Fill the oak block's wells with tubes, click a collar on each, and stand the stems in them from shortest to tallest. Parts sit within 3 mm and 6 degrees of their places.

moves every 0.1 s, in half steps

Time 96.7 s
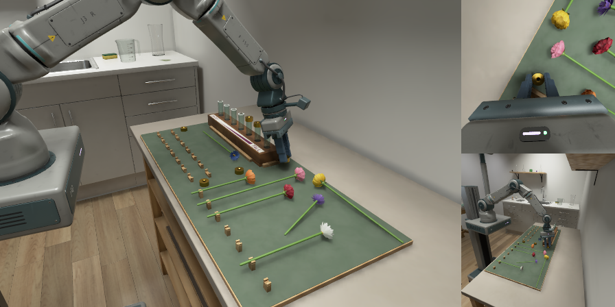C526 R539597450524596488456500410025e464483428

R470394550504466501500e462430469
R462394568504458501500e462434469
R458402579506454501500
R451416591506452501500
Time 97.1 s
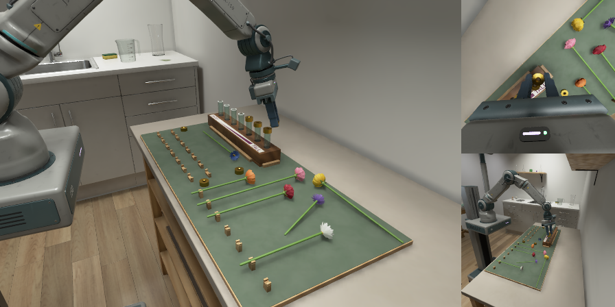C526 R531575464526597500484504401025e455469422

R445432600508450500500
R440454610508450500500
R435480615506452501500
R439516612506456501500
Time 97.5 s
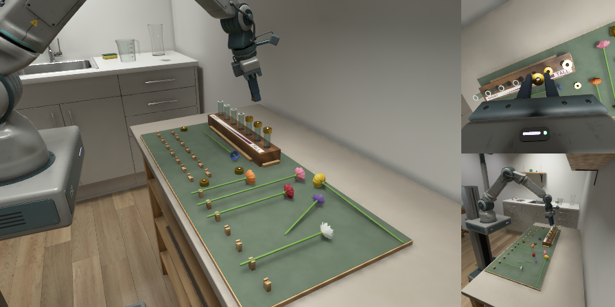C526 R518564487523596514521509403025e451464423

R448550600506462501500
R464564569506472501500
R479556535504482499500
R492536512502490500500
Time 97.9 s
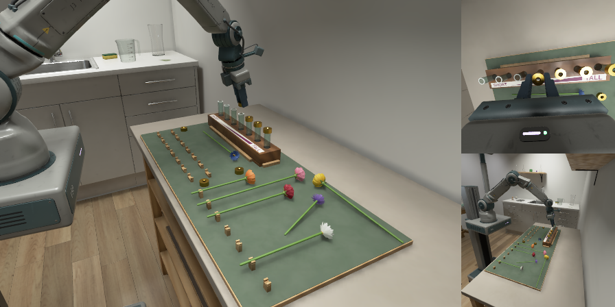C526 R510574502519596522540513409025e454471430

R498516502
hold
hold
R500498498
hold
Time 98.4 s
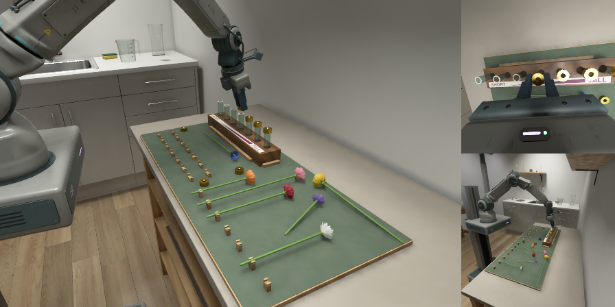C526 R510578503519596523543513411025e455473430

R500502498
R500514498
R502526500
R501522504
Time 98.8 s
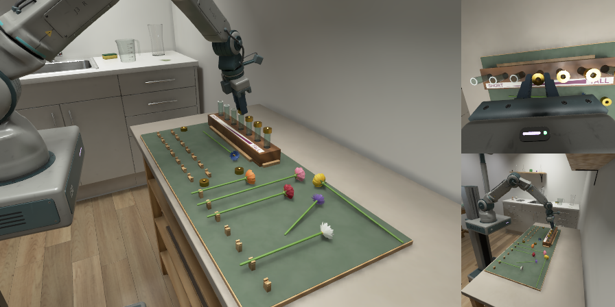C526 R510581503518596523543513411025e456474431

R497510507
R495504505498500498500
R498506500495500497500
R500506500486500493500e489504523
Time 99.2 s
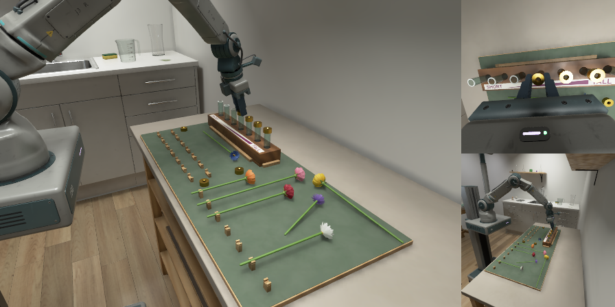C526 R510583503520596520543510410025e455475433

R502506498479500490500
R500510500484500493500
R500514500
R502508498
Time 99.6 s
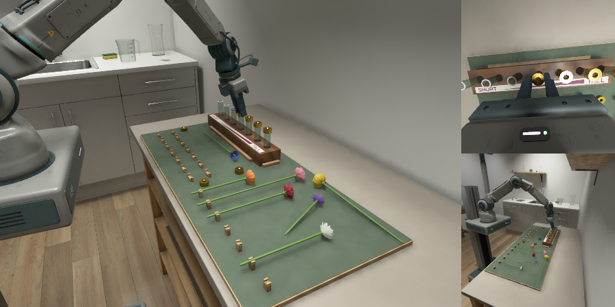C526 R509584504524596511543500410025e453476438

R502502498
R500500500500500500500
hold
hold
hold
